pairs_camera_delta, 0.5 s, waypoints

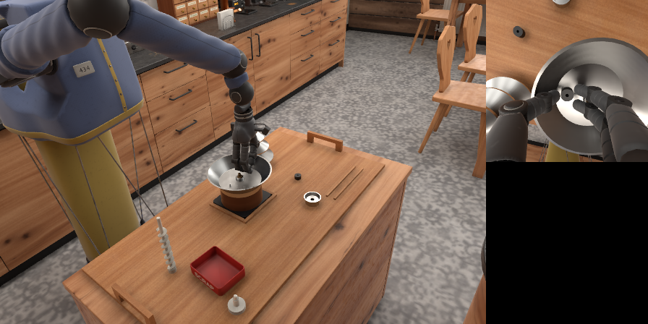R 19 7 1295, 9 83 55, -44 53 -72, 23, tips 0 -24 176, 15 22 178, -15 22 178. Base. Camera 863, -8 -83 -55

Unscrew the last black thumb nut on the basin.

position x=+0 y=+0 z=+1 rotation rx=+4.9 ry=+46.4 rz=+31.0 grip=+1 thumb thumb_x=+0 thumb_y=+0 thumb_z=+0 index index_x=+0 index_y=+1 index_z=+0 middle middle_x=+0 middle_y=+0 middle_z=+0 | base forward=+0 left=+0 turn_left=+0.0
